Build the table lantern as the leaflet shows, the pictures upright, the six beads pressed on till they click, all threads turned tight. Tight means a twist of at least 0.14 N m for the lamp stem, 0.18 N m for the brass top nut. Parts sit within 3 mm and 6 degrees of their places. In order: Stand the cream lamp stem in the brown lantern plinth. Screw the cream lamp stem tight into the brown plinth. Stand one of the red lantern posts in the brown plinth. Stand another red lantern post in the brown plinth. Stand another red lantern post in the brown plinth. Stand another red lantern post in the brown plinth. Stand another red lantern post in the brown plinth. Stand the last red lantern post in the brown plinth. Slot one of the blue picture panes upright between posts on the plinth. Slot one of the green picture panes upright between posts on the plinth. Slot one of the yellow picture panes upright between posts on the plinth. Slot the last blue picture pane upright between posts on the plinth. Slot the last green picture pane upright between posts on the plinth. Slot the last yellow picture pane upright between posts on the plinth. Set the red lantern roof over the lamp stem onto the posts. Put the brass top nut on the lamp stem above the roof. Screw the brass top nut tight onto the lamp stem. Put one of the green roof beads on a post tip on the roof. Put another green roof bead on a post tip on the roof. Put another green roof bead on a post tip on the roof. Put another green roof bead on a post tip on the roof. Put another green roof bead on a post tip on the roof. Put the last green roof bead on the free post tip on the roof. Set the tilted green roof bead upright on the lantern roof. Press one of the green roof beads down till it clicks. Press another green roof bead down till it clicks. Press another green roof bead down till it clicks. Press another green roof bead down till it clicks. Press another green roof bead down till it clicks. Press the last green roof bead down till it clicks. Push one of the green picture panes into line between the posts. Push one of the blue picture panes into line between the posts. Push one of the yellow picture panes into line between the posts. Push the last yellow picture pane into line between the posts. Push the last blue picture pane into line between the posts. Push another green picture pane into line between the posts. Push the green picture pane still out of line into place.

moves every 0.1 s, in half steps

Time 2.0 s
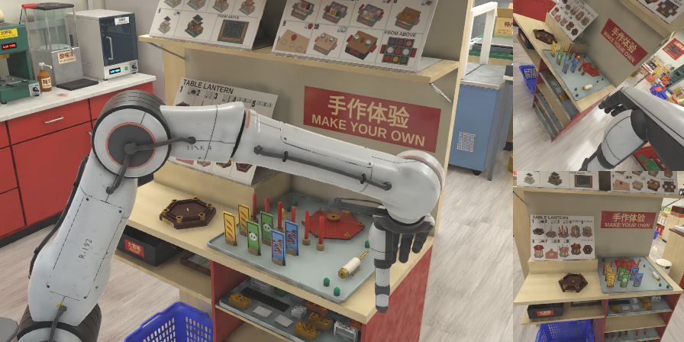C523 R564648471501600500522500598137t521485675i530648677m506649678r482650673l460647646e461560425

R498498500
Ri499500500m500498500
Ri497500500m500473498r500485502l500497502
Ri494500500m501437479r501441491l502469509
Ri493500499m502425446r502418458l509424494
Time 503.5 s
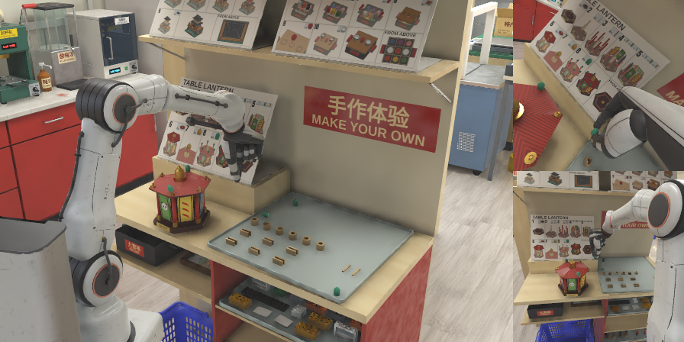C523 R485665636501600504527496596001t517551675i523583677m509564589r486561579l468559572e427577517

R430486513502466502500
R430484517502464502500
R434484516502466502500
R436486516502466502500
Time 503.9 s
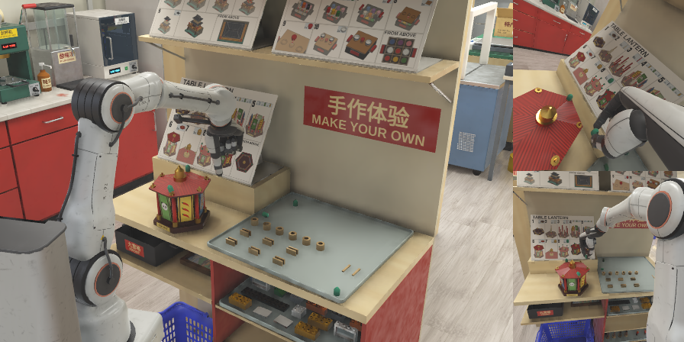C523 R470662640500600505502495600001t516551675i523583677m509564589r486561579l468559572e425577516

R446490514502472502500
R459494511501480504500
R475502505499488504500
R490510500500494502500
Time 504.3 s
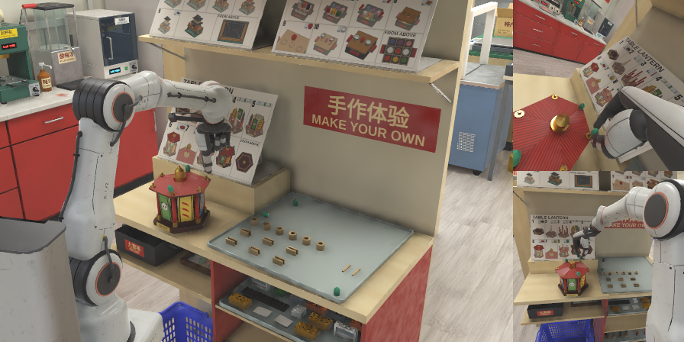C523 R462662642499600504488495599001t516551675i523583677m509564589r486561579l468559572e425577518

R498510498t502508498i501492498
R500506498t503504499i500496499
Rt503503500i500497500m500500501r500500501l501500501
Rm500499502r500500502l501499502
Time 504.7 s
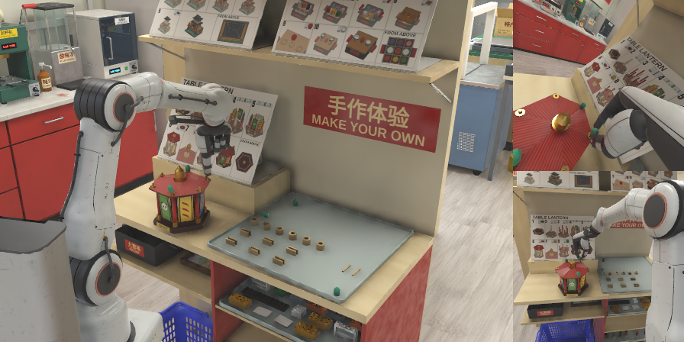C523 R462663642499600505488495599002t518551676i523584678m510564590r486561580l469559573e425578519

Rm500499503
Rt501505499i501495499
hold
hold
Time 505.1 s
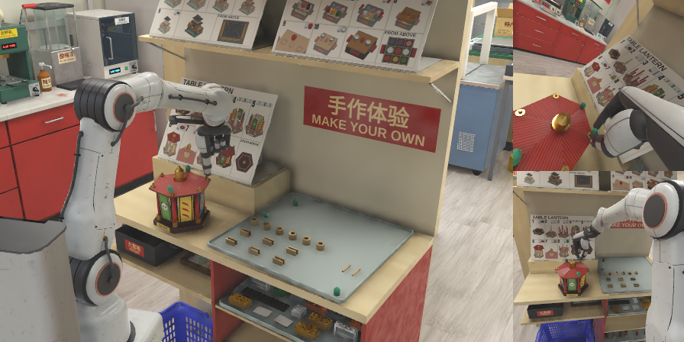C523 R462663642498600505488495599002t518551676i523584678m510563592r486561581l469559574e425578519

hold
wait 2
R500500498500500502500
R501500496499500504500
R501500496
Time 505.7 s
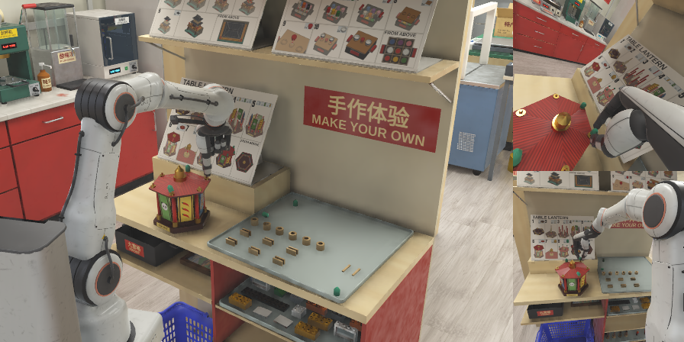C523 R462664642497600504488495599002t518551676i523584678m510563592r486561581l469559574e426578519

R500500498501500504500
R500500498
R500500498500500502500
R500502498500500502500
